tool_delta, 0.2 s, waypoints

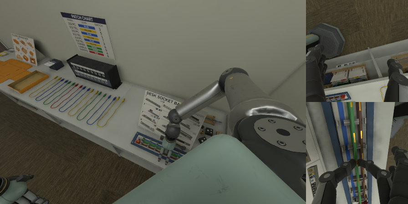R 93 789 256, -5 99 -10, -41 -12 -91, 0, tips 0 -10 144, 23 77 145, 0 7 146, -23 78 145. L -504 630 32, 1 100 0, -71 1 70, 126, tips 0 76 145, 23 -74 147, 0 -74 147, -23 -74 147. Base. Head -30 50. Camera 840, 0 77 64, 100 0 0

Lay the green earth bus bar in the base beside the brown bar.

R499498506499502499500t500515493i500500500m500478488r500501500 L500500500i500500500m500500500r500500500 B500500500
